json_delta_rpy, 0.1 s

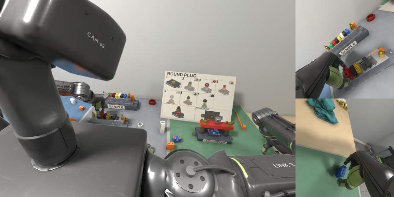R 353 -677 922, 0 -1 -100, -41 -91 1, 32, tips 14 14 125, 15 79 126, 6 43 74, -10 40 66, -21 39 60. L 513 179 958, 1 0 -100, -100 2 -1, 19, tips 16 -22 125, 15 -69 126, 7 -45 63, -10 -43 56, -22 -42 51. Base. Camera -110 -164 1463, 85 10 -52, 13 -99 2

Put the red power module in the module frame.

{"left": {"position": {"x": 0.1, "y": 0.0, "z": -4.3}, "grip": 0.04}}
